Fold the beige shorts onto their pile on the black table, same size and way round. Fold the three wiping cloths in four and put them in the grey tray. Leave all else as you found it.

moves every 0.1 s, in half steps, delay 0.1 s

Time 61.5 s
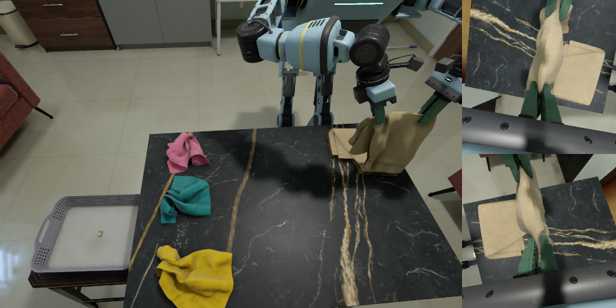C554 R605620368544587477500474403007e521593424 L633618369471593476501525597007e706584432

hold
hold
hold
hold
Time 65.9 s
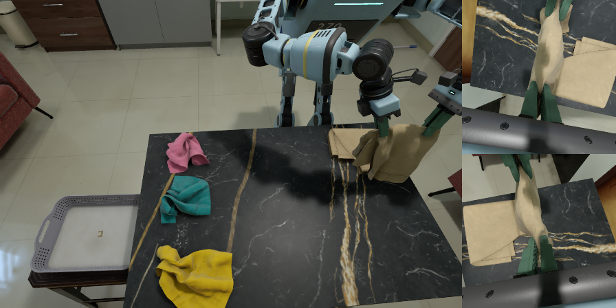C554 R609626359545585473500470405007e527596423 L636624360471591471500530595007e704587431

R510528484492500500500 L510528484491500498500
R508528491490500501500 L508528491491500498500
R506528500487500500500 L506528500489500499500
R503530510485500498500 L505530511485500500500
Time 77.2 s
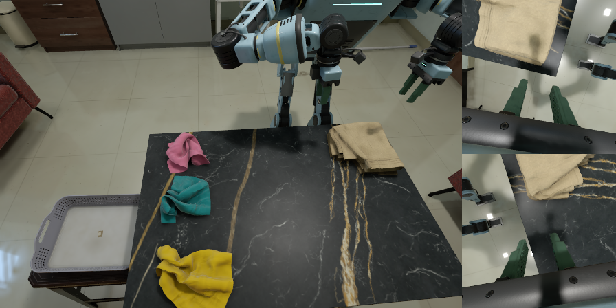C554 R578635407514599490505489401038e500607434 L651635412487598488493511599038e728595446

B507481500
B507478500
B508476500
B509473500
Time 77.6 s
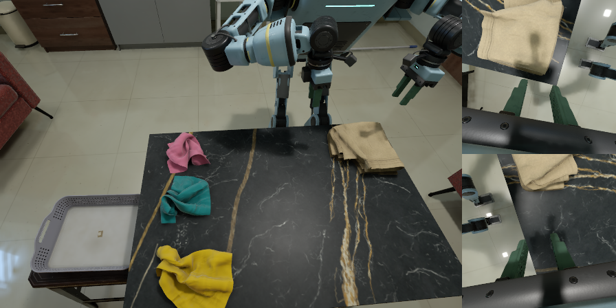C554 R570635404514599490505489401038e491607430 L642635409487598488493511599038e719595443

B510471500
B511468500
B512466500
B513465500
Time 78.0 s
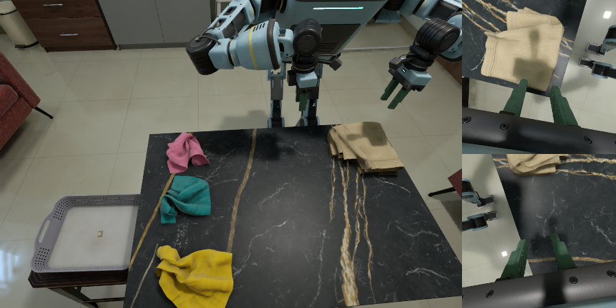C554 R557635399514599490505489401038e478607425 L630635403487598488493511599038e706594437

B513463500
B513462500
B513462500
B514461500
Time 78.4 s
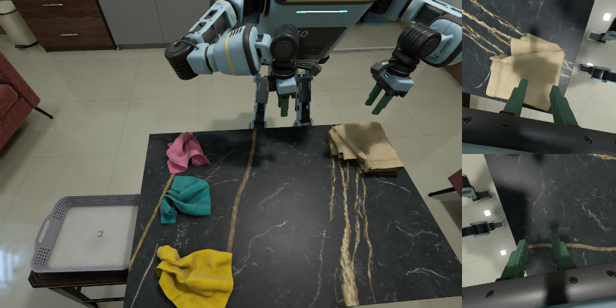C554 R541635392514599490505489401038e462607418 L614635397487598488493511599038e690594431

B514461500
B514460501
B514460501
B513461500
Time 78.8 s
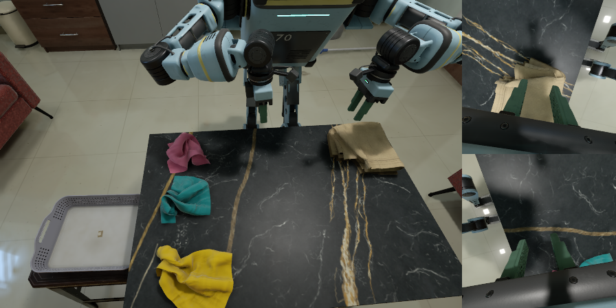C554 R525635385514599490505489401038e446607411 L598635390487598488493511599038e673594424

B513463500
B513464500
B512465500
B511467500
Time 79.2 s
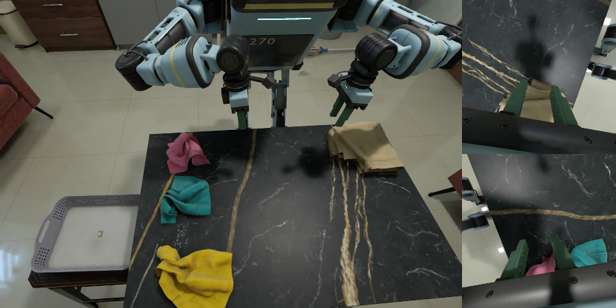C554 R509635379514599490505489401038e430607405 L582635383487598488493511599038e658594417

R500500500 B511469500
B511471500
B509473500
B508476500
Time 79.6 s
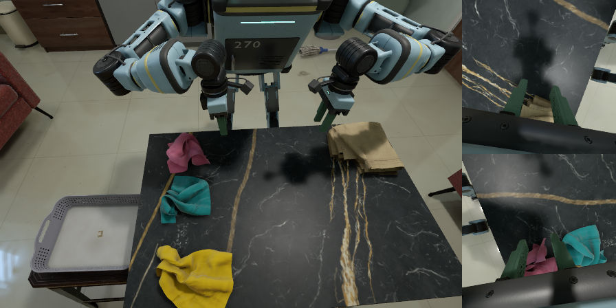C554 R496635373514599490505489401038e418607400 L569635378487598488493511599038e645594412

B507479500
B507482500
B505485500
B504488500
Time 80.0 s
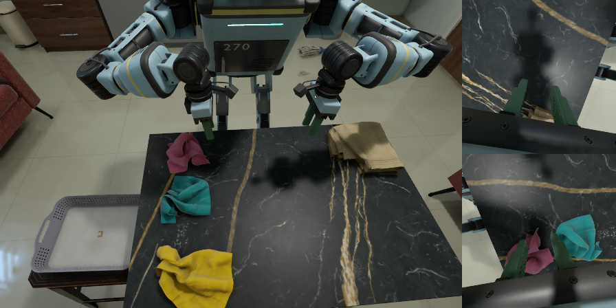C554 R488635370514599490505489401038e410607396 L560635374487598488493511599038e637594409

B503492500
B502495500
hold
hold
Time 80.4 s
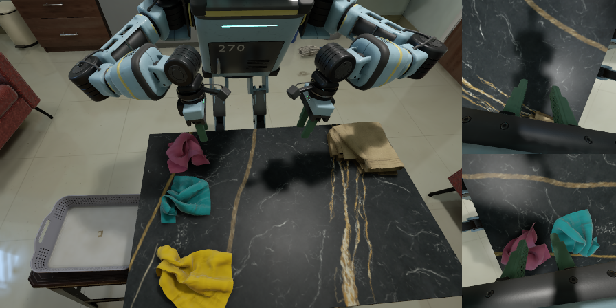C554 R485635368514599490505489401038e407607395 L557635373487598488493511599038e635594408

hold
R491500498 L490502501499500504500
R479500498501500498500 L475506499499500511503
R461500497503498497500 L454514499499502519500
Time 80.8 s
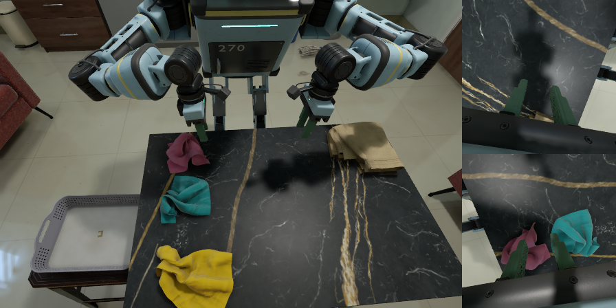C554 R483635368514599490505490401038e406607397 L556635373485598487493512599038e635596408

R446498495505498496500 L437520498499502525500
R439498493505498496500 L427524499499502530500
R437500492505500494500 L422526498497502530500
R439500491505500494500 L420528497497502532500
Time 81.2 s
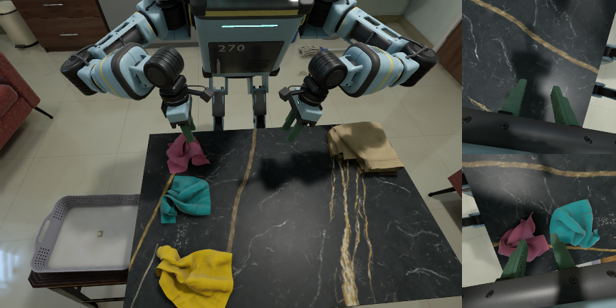C554 R472635367517598494506493400038e396606404 L542640373467593487492511599041e631603406

R441500493505498496500 L419528495497500532500
R446500493505498496500 L419530495499500532500e475544495
R448500493505498494500 L422532496500502529500
R450506492503500495500 L422534496501504525500
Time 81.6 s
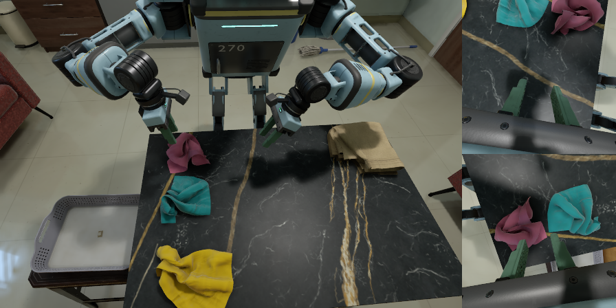C554 R460635366520598498506496400038e389604412 L525646372446583487490509599041e626613405

R451514490503500497500 L419538495504504522500
R453522489503500497500 L419540493506502521500
R455528489503500495500 L420544493506502521500
R458530492 L423544494504504520500
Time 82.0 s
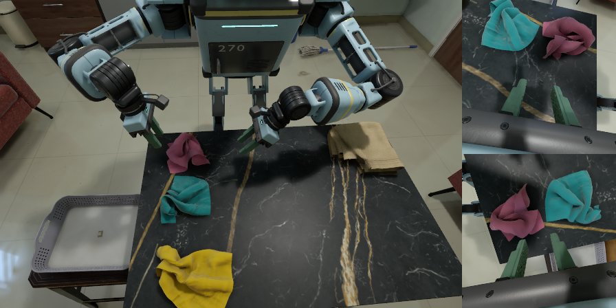C554 R449639364524597500506499400038e384604419 L507654371433574491491504600041e615624403

R462532491501500498500 L427542495504504520500
R473524494501500498500 L446532495502502514500
R484516494 L466520498502500508500
L483510499501500504500
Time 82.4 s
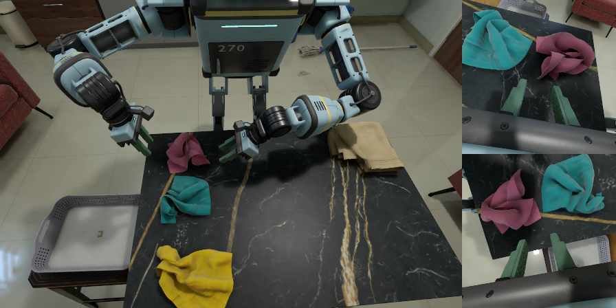C554 R442644362526597501507500400038e382605422 L494662370425565495493501600041e606631403

hold
hold
hold
L496502499
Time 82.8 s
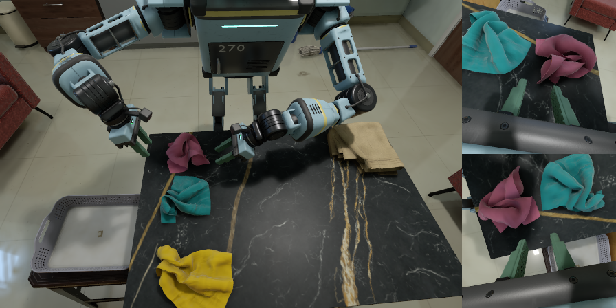C554 R442645362526597501506500400038e382605422 L492663370424564495493500600041e605632403

L492508500
L482516501
L475520501
L471522500
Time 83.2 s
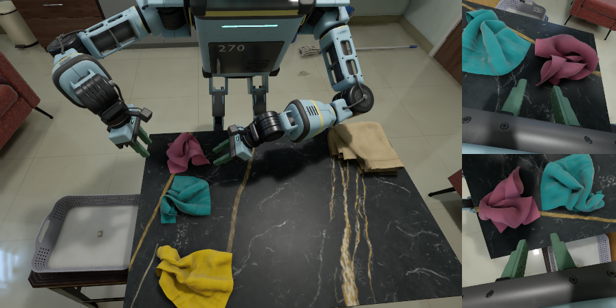C554 R442645362526597501506500400038e382605422 L489666370424565495493500600041e602633403

L470524503
L470526503
L473522502
L479516500
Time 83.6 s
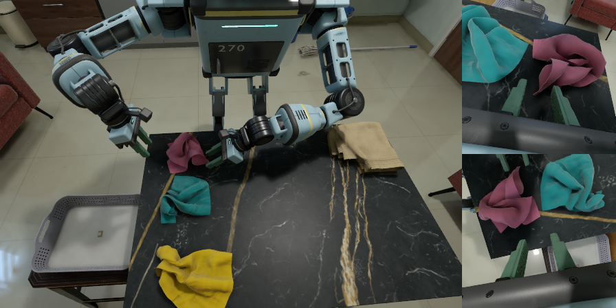C554 R442645362526597501507500400038e382605422 L483671370424565495493500600041e596636403

L487510500
L494506500
L498502501e501496498
Le503496497
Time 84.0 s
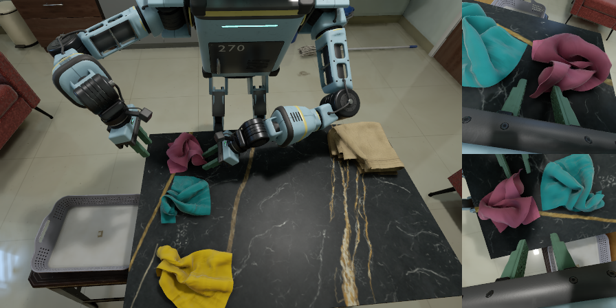C554 R442645362526597501507500400038e382605422 L481672370424564495493500600041e594636403

hold
L500500500501500502491
hold
L500500500500500500500
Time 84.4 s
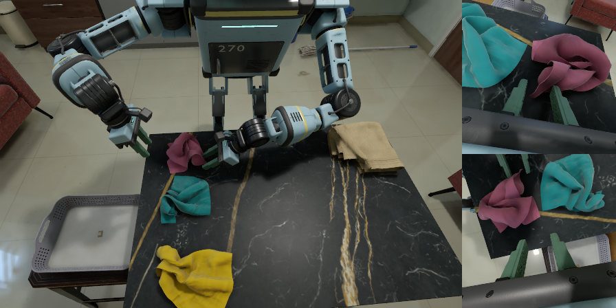C554 R442645362526597501506500400038e382605422 L481672370423564495493500600032e594636403

hold
hold
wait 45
L500500500500500500490
hold
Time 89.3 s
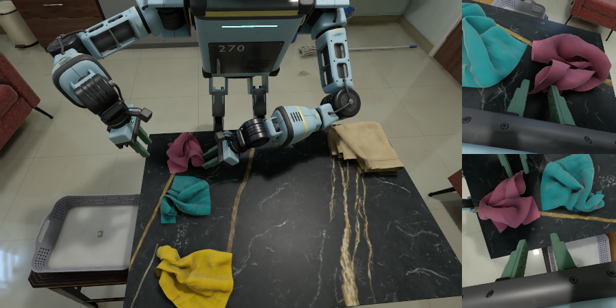C554 R442645362526597501506500400038e382605422 L481672370423564495493500600028e594636403

hold
L500500500500500500497
hold
hold
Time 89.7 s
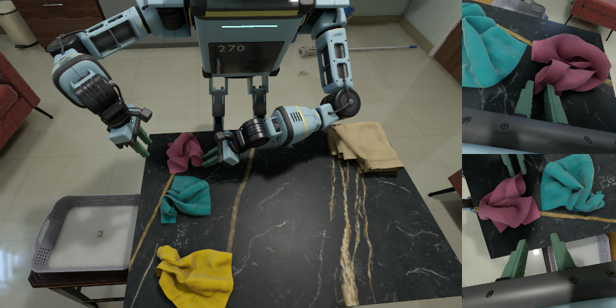C554 R442645362526597501506500400038e382605422 L481672370423564495493500600019e594636403

L500500500500500500491
hold
hold
hold
L500500500500500500495
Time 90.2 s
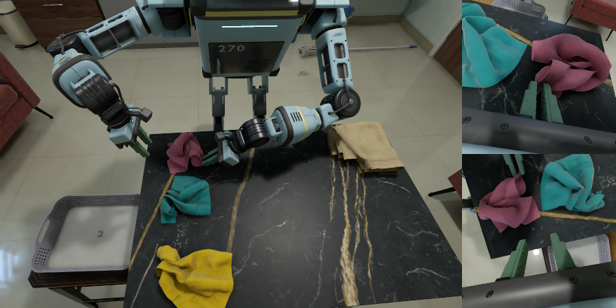C554 R442645362526597501506500400038e382605422 L481672370423564495493500600009e594636403

L500500500500500500495
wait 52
L502494499
L506486500499500498500
L512474498500500494500
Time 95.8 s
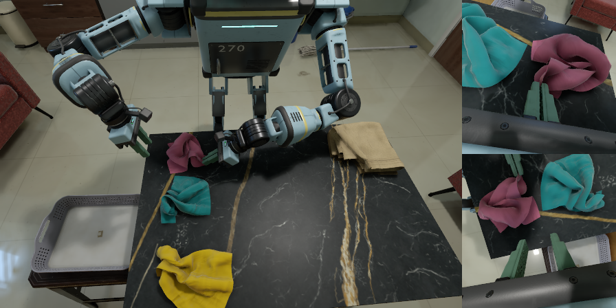C554 R442645362526597501506500400038e382605422 L481671370423564495493500600002e595635402

L516466497500500492500
L520462496500500492500
L522462497502500491500
L526462496502500493500
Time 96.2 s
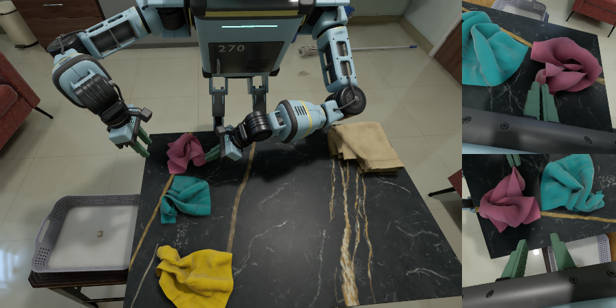C554 R442645362526597501506500400038e382605422 L485664370427569495493501600002e597630400

L526464496502500493500
L529468498500500492500
L530470497500500492500
L532470496502500493500
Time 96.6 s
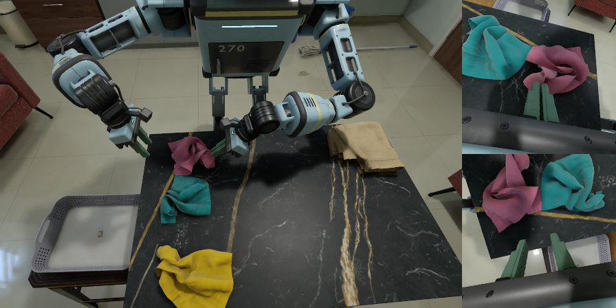C554 R442645362526597501506500400038e382605422 L491657369431573495493501600002e601625398

L536470493502500493500
L536472495500502494500
L538474495500502494500
L540478494500500494500
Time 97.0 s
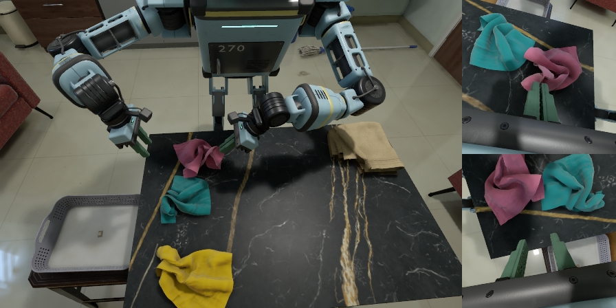C554 R442645362526597501506500400038e382605422 L498651368435576496494500600002e606620397

L540480494500500494500
L530486495501500496500
L518490499
L508496500
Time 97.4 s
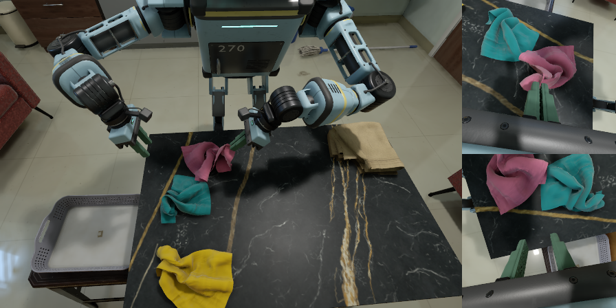C554 R442645362526597501506500400038e382605422 L506647367438578496493500600002e611617398

L502498499499500498500
hold
L500500500
hold
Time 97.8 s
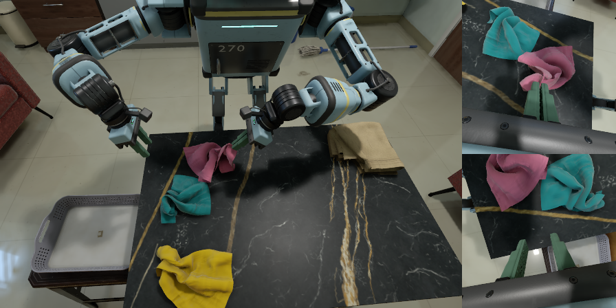C554 R442645362526597501506500400038e382605422 L506646367439579496494500600002e611616398

L500500500
L499492498
L501478496e501482496
L502460493e502472491
R500502500 L504446493
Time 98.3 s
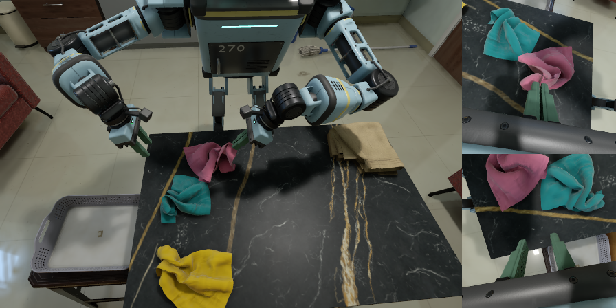C554 R442645362526597501507500400038e382605422 L507643367439579496494500600002e611613397

L505438490
L505434490502500501500
L508438491
L510440491
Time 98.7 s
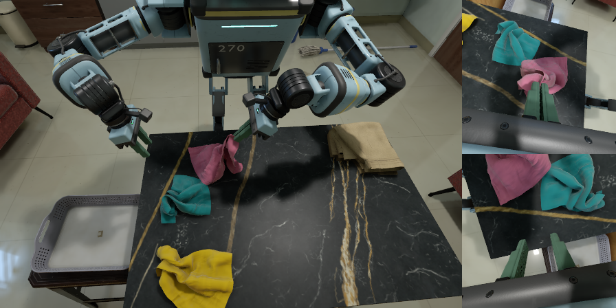C554 R442645362526597501507500400038e382605422 L508630365438579496493499600002e611607395

L515440489
L520444490
L526446490499500502500
L533448490
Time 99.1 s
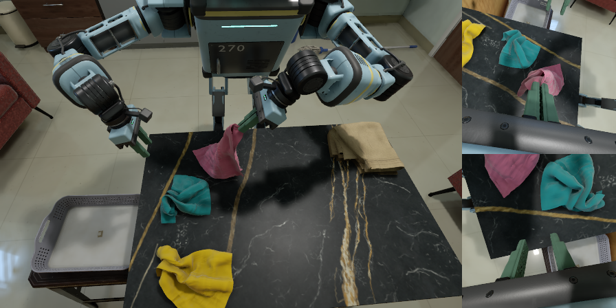C554 R442645362526597501507500400038e382605422 L511618363438578497494499600002e612600394

L541450492501500502500
L546450492501500502500
L550452491499500502500
L548454492499500502500
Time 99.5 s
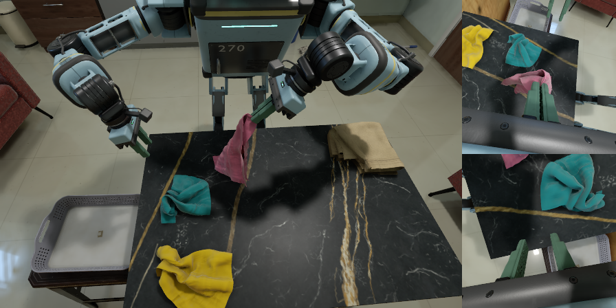C554 R442645362526597501506500400038e382605422 L520607361437577496494500600002e618596396

L546454492501500504500
L546452494
L546454494501500502500
L546456494499500502500
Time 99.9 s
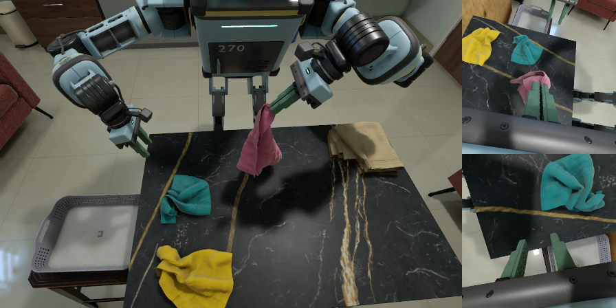C554 R442645362526597501506500400038e382605422 L531597359435576496494500600002e623592399

L547458496499500504500
L545462497
L532474496501500502500
L520484498
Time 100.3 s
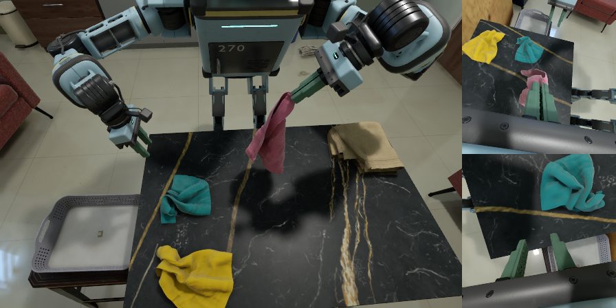C554 R442645362526597501506500400038e382605422 L540588358433574496493500600002e627590401

L510492499
hold
hold
hold
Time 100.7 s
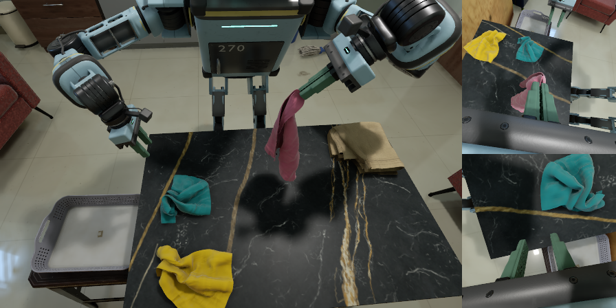C554 R442645362526597501506500400038e382605422 L542587358433574496493500600002e628589402

hold
hold
hold
hold
